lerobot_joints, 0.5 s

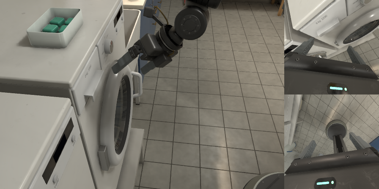R joints 139 -10 -121 112 -35 31 -146, 385 35 1225, 0 0 -100, 0 -100 0, 110. L joints 125 15 130 115 24 -31 148, 480 650 1163, 50 50 -71, 15 -86 -50, 110. Torso joints 893. Camera 2 957 1566, 61 -44 -66, -59 -80 -2
{"right_j1.pos": 139.1, "right_j2.pos": -10.0, "right_j3.pos": -121.1, "right_j4.pos": 112.2, "right_j5.pos": -35.3, "right_j6.pos": 31.3, "right_j7.pos": -146.0, "right_grip.pos": 100, "left_j1.pos": 124.9, "left_j2.pos": 14.7, "left_j3.pos": 130.5, "left_j4.pos": 115.1, "left_j5.pos": 23.9, "left_j6.pos": -30.8, "left_j7.pos": 147.8, "left_grip.pos": 100, "t1.pos": 892.7}

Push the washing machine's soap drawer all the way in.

{"right_j1.pos": 139.1, "right_j2.pos": -10.0, "right_j3.pos": -121.1, "right_j4.pos": 112.2, "right_j5.pos": -35.3, "right_j6.pos": 31.3, "right_j7.pos": -146.0, "right_grip.pos": 100, "left_j1.pos": 124.9, "left_j2.pos": 14.6, "left_j3.pos": 130.4, "left_j4.pos": 115.1, "left_j5.pos": 24.0, "left_j6.pos": -30.6, "left_j7.pos": 147.7, "left_grip.pos": 100, "t1.pos": 892.7}
